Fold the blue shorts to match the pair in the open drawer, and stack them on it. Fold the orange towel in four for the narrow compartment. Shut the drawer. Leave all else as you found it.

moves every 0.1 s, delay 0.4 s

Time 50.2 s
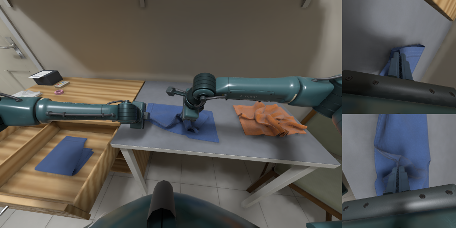C541 R511590352480589541509460591002e595536307 L468604366507571570507430571003e399540298 E497541

hold
hold
hold
hold
hold
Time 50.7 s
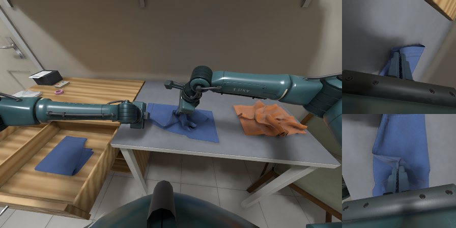C541 R508590356473590536509466593002e592537309 L468604366507571570507430571003e399540298 E497541

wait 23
R498504501
R497507503
R496509504
R496509505500500500511
hold
R499502501
hold
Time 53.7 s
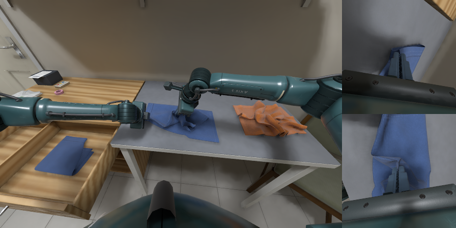C541 R507591356473590536509465593002e592538309 L468604366507571570507430571003e399540298 E497541

R500500500500500500512
R500499500
R500497500500500500508
R501495499
R502494498
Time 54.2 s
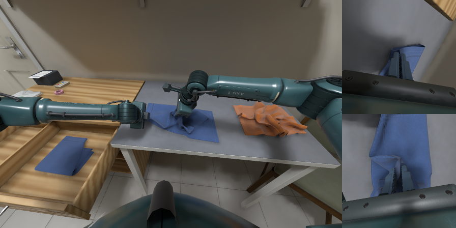C541 R506594358473590536509465593018e590539310 L468604366507571570507430571003e399540298 E497541

R502493498499500499500e502492499
R501492498
R502489497498501499500
R504487495497501498504
R506487494497501497500
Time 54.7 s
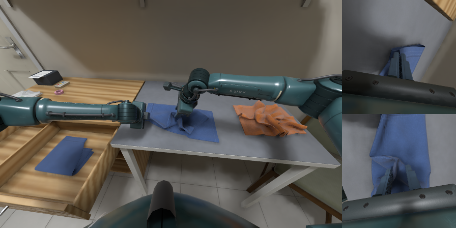C541 R506592357473590536509465593030e591538309 L468604366507571570507430571003e399540298 E497541

R507491493497501497505
R509496494496501497500
R510499494495501497500
R512501493495501497500
R514501492494501497503
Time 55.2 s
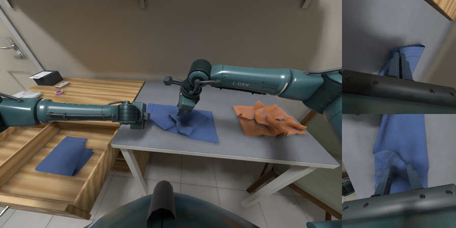C541 R509586355478592532509469595036e591534309 L468604366507571570507430571003e399540298 E497541

R516502492493501496500
R517502492493501496500
R518502491493501496500
R518501491493501496500
R514501493494501497500
